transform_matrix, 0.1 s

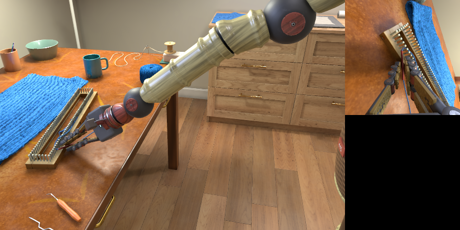R 973 93 28, 82 6 -57, 55 -38 75, 10. Camera 482 753 567, 21 -84 -50, -97 -24 -2
matrix: 0.171 0.550 0.817 0.973 0.925 -0.375 0.058 0.093 0.339 0.746 -0.573 0.028; gripper: 0.010

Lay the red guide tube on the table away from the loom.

matrix: 0.171 0.550 0.817 0.976 0.925 -0.375 0.059 0.093 0.339 0.746 -0.573 0.026
